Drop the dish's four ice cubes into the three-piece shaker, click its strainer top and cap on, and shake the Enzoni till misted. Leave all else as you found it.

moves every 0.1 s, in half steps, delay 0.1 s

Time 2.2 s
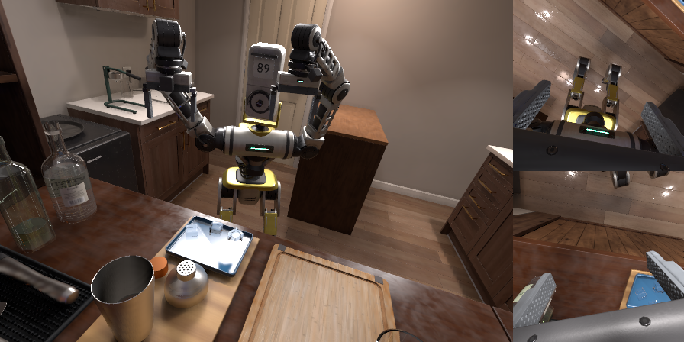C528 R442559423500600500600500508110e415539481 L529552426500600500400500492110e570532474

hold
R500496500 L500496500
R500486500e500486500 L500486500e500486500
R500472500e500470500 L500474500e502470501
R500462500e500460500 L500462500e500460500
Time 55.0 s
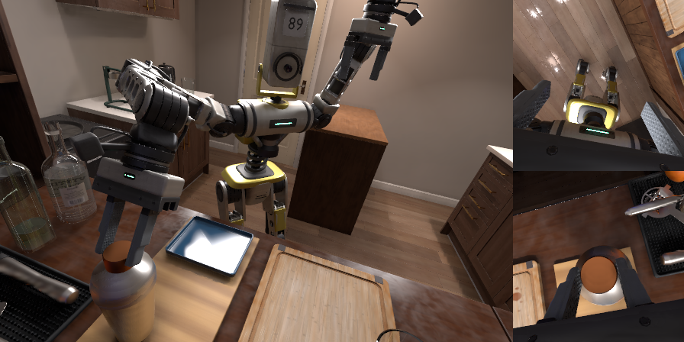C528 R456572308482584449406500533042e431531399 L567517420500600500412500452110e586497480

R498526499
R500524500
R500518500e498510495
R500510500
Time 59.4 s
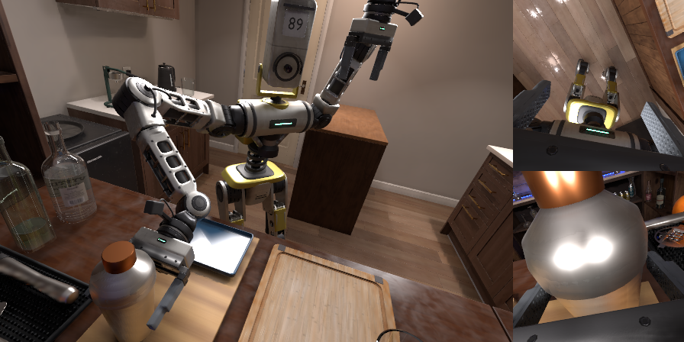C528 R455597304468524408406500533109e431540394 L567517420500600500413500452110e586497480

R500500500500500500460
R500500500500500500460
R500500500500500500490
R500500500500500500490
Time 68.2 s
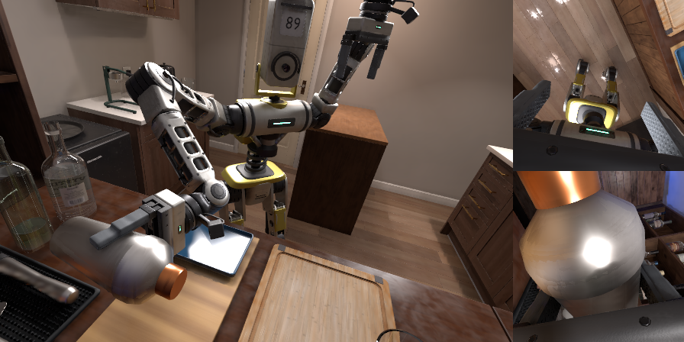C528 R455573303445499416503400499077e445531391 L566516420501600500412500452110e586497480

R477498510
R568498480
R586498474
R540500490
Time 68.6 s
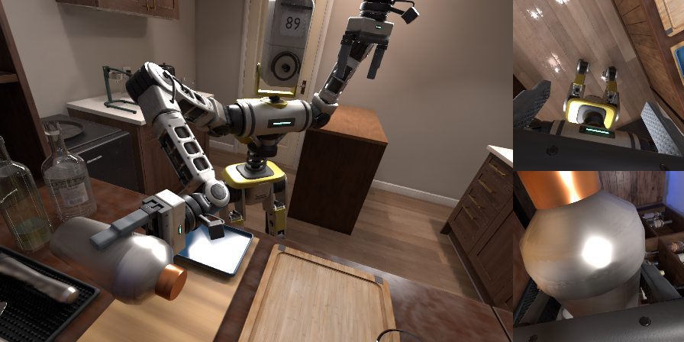C528 R456573303445499416503400499077e446531390 L566516420501600500412500452110e586497480

hold
hold
hold
hold
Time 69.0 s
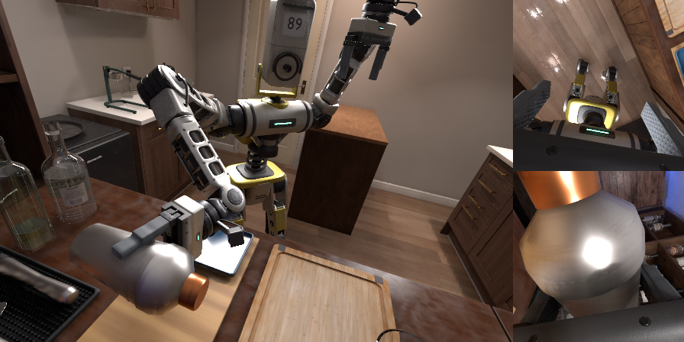C528 R460573302445499416503400499077e449531389 L567517420500600500412500452110e586497480

R502496501
R502496501
hold
hold
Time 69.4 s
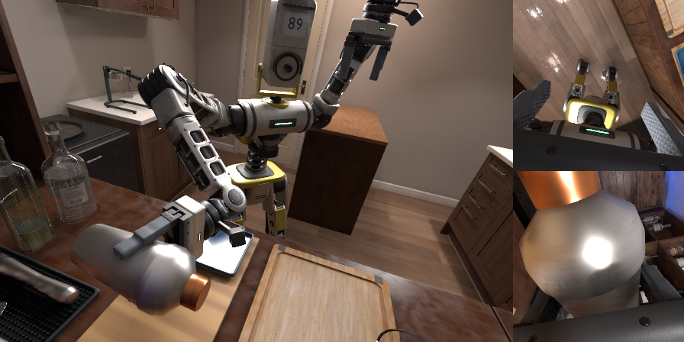C528 R461573302445499416503400499077e449531389 L567517420500600500413500452110e586497480

hold
hold
R440496521
R401496534
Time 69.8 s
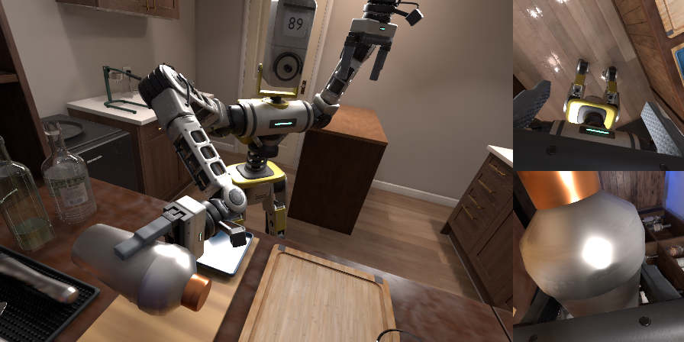C528 R461573302445499416503400499077e450531388 L567517420500600500413500452110e586497480

R475500509
R565498478
R524498493
R440498521
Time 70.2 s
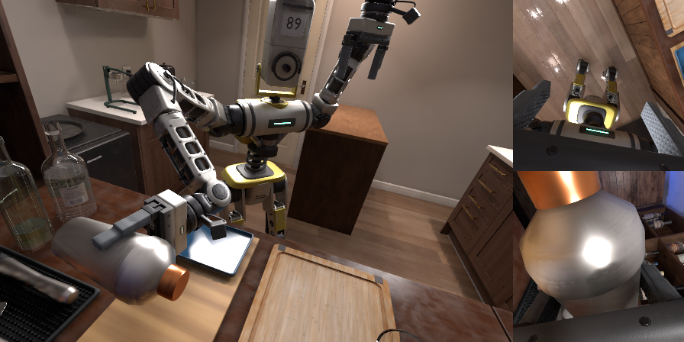C528 R456573303445499416503400499077e445531390 L567517420500600500412500452110e586497480

R477498510
R561498483
R526498493
R442498520e434508530
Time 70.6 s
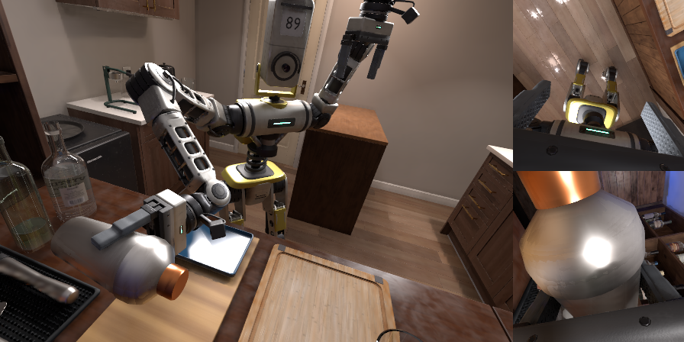C528 R456573303445499416503400499077e445531390 L566516420500600500412500452110e586497480

R475498509
R559500482
R527498491
R445498519
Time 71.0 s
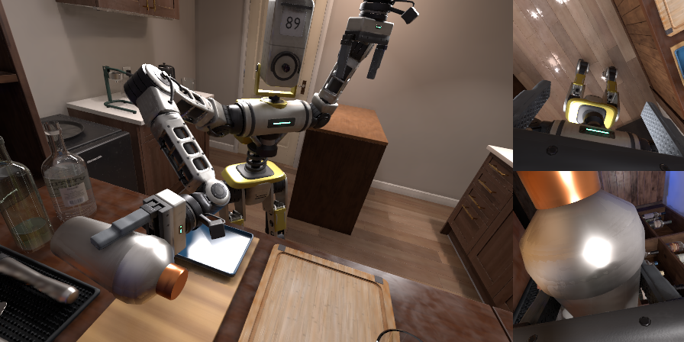C528 R452573304445499416503400499077e444532390 L565516420501600500412500452110e586496481

R475498509
R559498482
R526498493
R444498521
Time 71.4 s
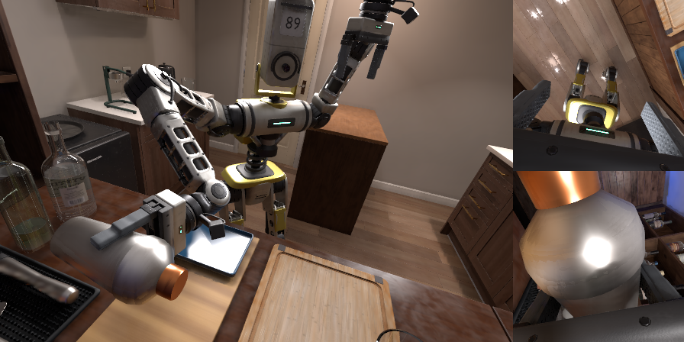C528 R453573304445499416503400499077e444532390 L565516420501600500412500452110e586496481

R475498509
R557500482
R526498493
R444498521
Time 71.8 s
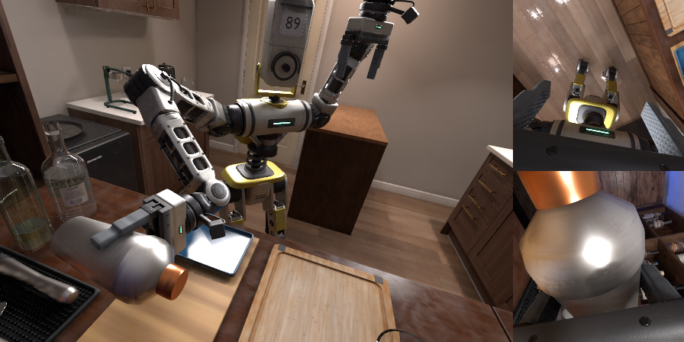C528 R455573303445499416503400499077e444532390 L566516420501600500412500452110e586496481

R475498509
R559500482
R526498493
R445498519
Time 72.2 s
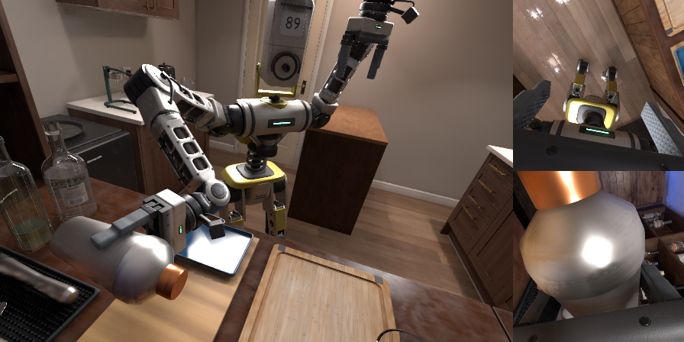C528 R455573303445499417503400499077e444532390 L566516420501600500412500452110e586496481

R475498509
R557498482
R526498493
R446498522
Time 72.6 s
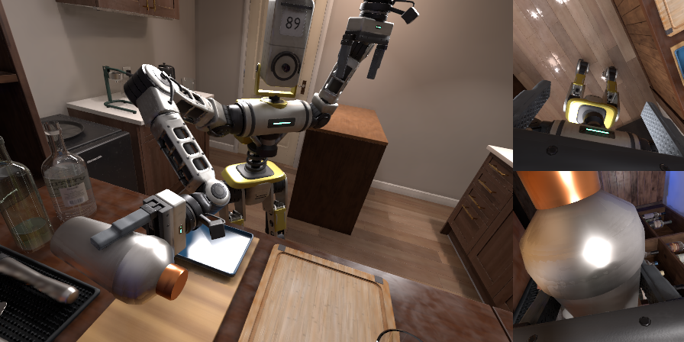C528 R455573303445499416503400499077e444532390 L566516420501600500412500452110e586496481

R475498509
R557500482
R526498493
R444498521
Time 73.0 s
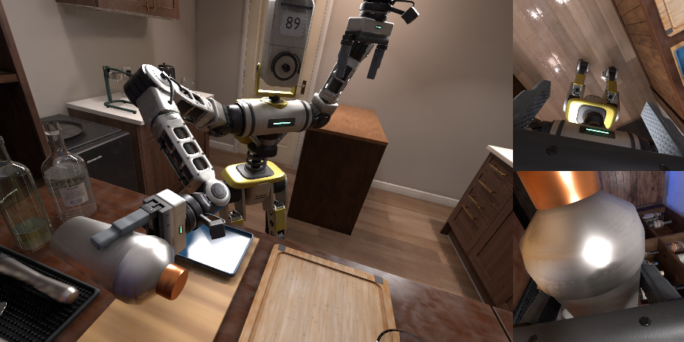C528 R455573303445499416503400499077e444532390 L566516420501600500412500452110e586496481

R475498509
R557500482
R526498493
R446498522e436510531
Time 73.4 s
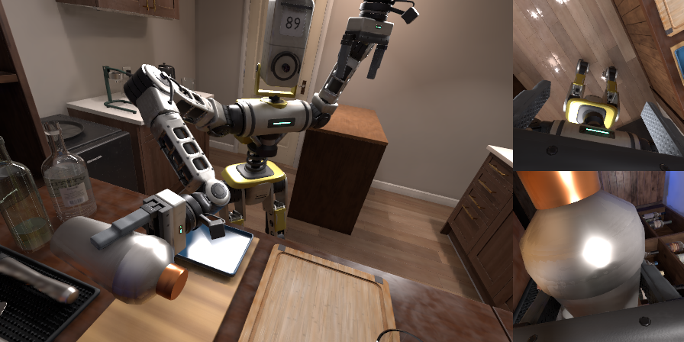C528 R455573303445499416503400499077e444532390 L566516420501600500412500452110e586496481

R477498510
R557500482
R525496491
R445498519
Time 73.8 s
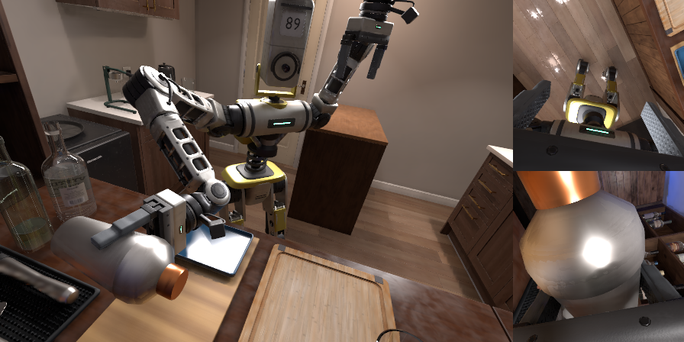C528 R455573303445499416503400499077e443533390 L566516420501600500412500452110e585497480

R477498510
R559500482
R526498493
R444498521
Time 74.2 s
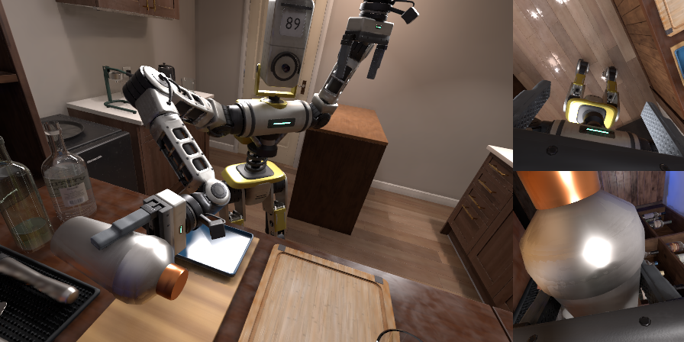C528 R455573303445499416503400499077e443533390 L566516420501600500412500452110e585497480

R475496509
R557498482
R526498493
R447500520e456488530
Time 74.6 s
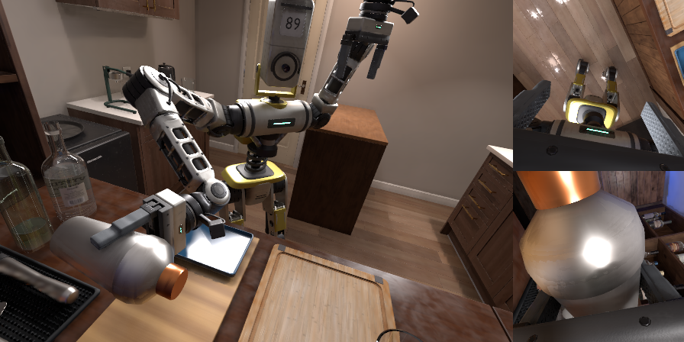C528 R455573303445499416503400499077e443533390 L566516420501600500412500452110e585497480

R477498510e499486508
R557498482e563494471
R524498493
R444498521
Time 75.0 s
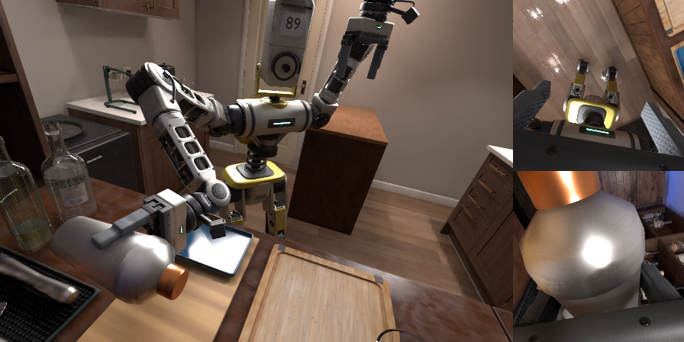C528 R453573305445499416503400499077e445531390 L566516420501600500412500452110e586497480

R477498510
R559498482
R526498493
R444500521
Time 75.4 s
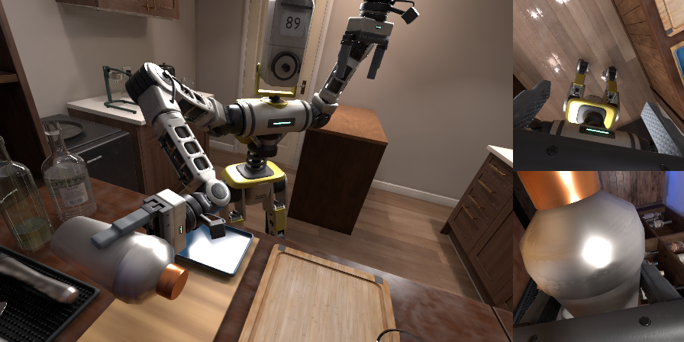C528 R453573305445499416503400499077e445531390 L565516420501600500412500452110e586496481

R476498507
R567498477
R586498474
R540500490
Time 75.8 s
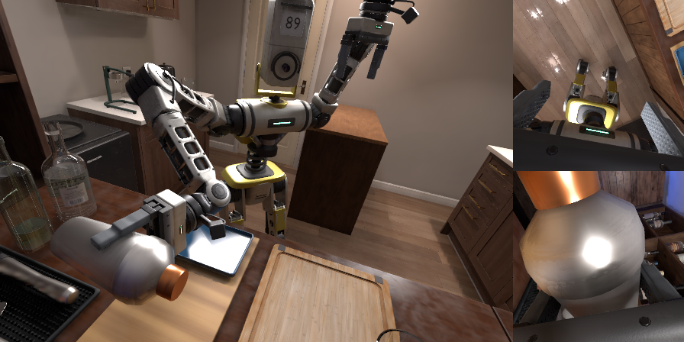C528 R456573303445499416503400499077e446531390 L566516420501600500412500452110e586496481

hold
hold
hold
hold
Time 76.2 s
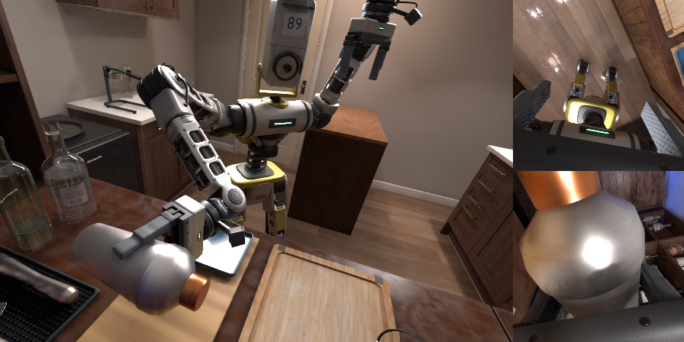C528 R461573302445499416503400499077e449531388 L567517420500600500412500452110e586496480

R440496521
R398496535
R475500509
R566498479
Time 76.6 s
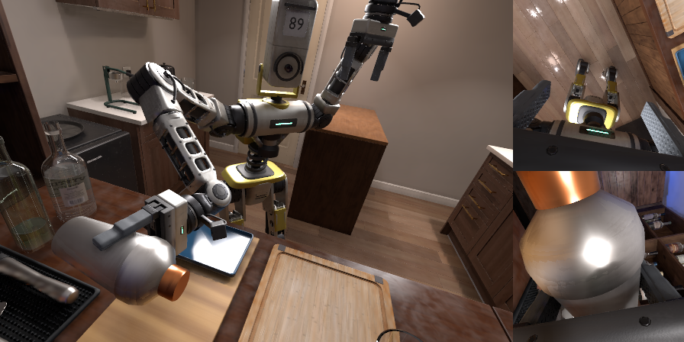C528 R450573305446499416503400499077e439531394 L567517420500600500413500452110e586497480

R524498493
R439498523
R475498509
R559498481
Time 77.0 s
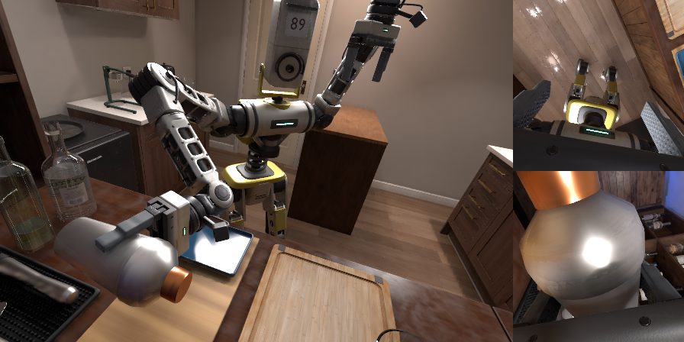C528 R451573305445499416504400499077e439531393 L568517419500600500413500451110e586497480

R526498493
R444500521
R475498509
R559498482
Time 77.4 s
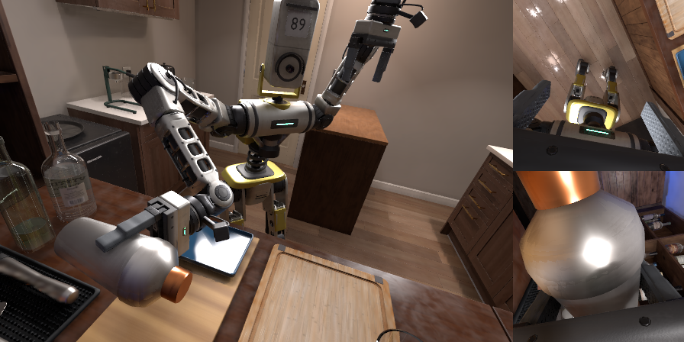C528 R451573305445499416504400499077e439531393 L569517419499600500413500451110e586497480

R526498493
R444498521
R475498509
R559498482
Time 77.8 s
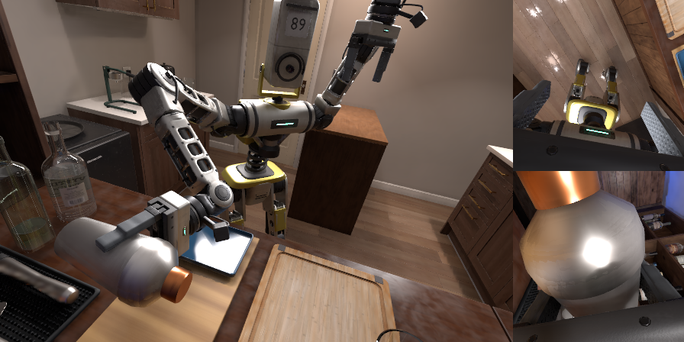C528 R451573305445499416504400499077e439531393 L569517419499600500413500451110e586497480

R527498491
R445500519
R475498509
R557498482
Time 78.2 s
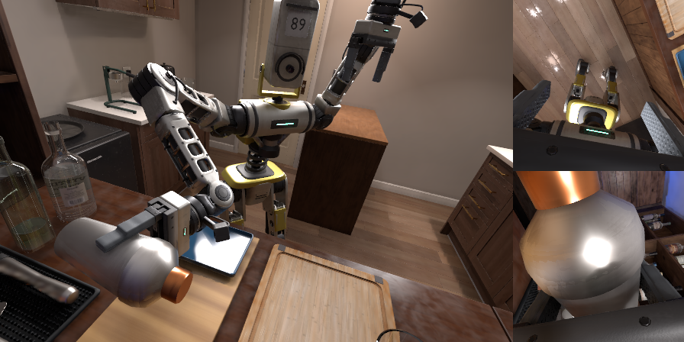C528 R451573305445499416504400499077e439531393 L569517419499600500413500451110e586497480

R526496493
R444498521e436508531
R477498510
R559500482
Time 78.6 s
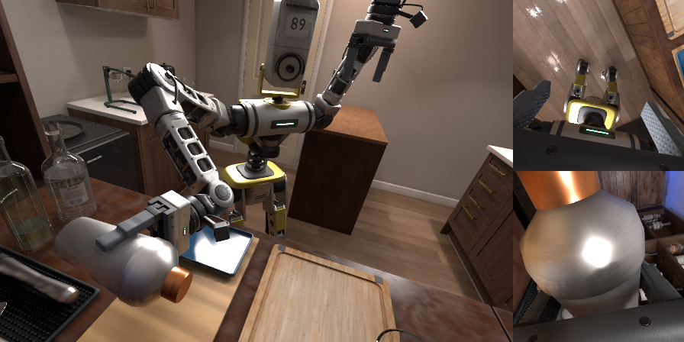C528 R451573305445499416504400499077e439532393 L569517419499600500413500451110e586497480

R526498493
R444498521
R475498509
R557500482
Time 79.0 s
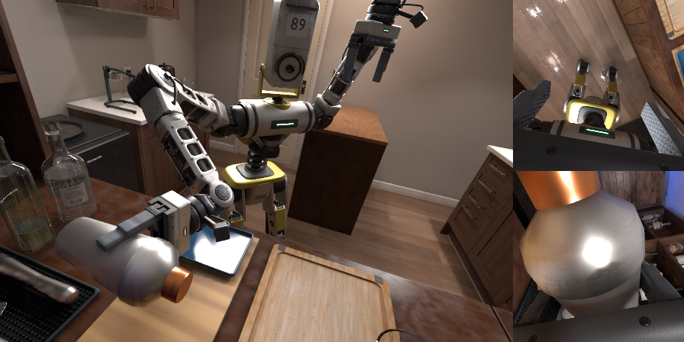C528 R454573304445499416504400499077e438532393 L569517419499600500413500451110e586497480

R524498493
R445498519
R477498510
R559500482
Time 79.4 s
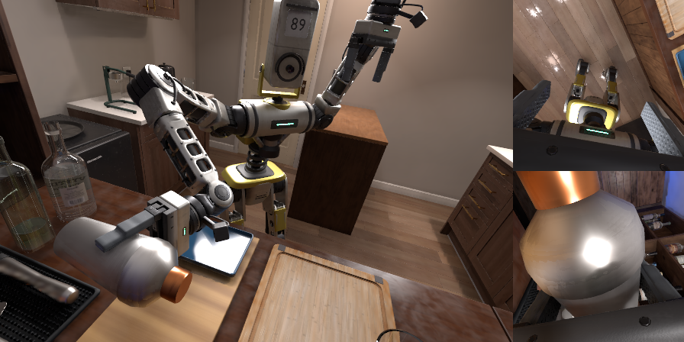C528 R454573304445499416504400499077e438532393 L569517419499600500413500451110e586497480

R526498493
R444498521
R475498509
R557498482
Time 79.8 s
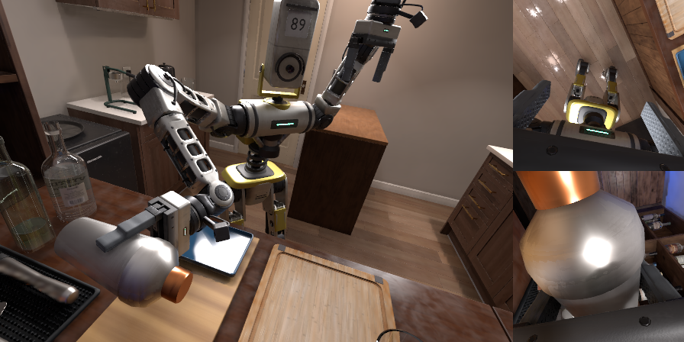C528 R451573305445499416504400499077e438532393 L569517419499600500413500451110e586497480

R526498493
R445498519
R475498509
R559500482
